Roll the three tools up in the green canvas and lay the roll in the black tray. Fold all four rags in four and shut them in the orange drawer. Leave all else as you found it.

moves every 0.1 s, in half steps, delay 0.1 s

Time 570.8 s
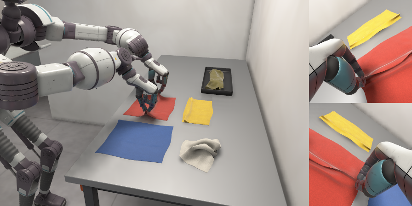C526 R494632507498600501597502476000t523550651i525570653m509556579e404568417 L507633562498600501403498524000t522447650i526434652m509444579e433585673

R506450499t501517493 L506450499t502486495
R508454499t501518493i503482493e502472500 L506456499500500500500t500507503i499493502m499501514
R506458499e502472502 L506458499t500504503i499497503
R504460499e500476500 L504462499t500502502m500500511
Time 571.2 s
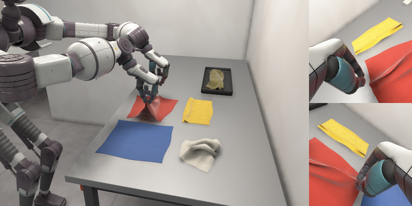C526 R495621507498600501597502476000t522549652i525569653m509556579e404562417 L508622562498600500403498524000t521450652i525431653m508446586e435580673

R502462500t501519493 L504460499500500498500t500498501i500503501
R504468497500500498500 L502468498t500497500i501506499
R504476499 L502478498t501492497i502511496m500500499
Ri503481493 L502490500t502483494i504519493m500501496
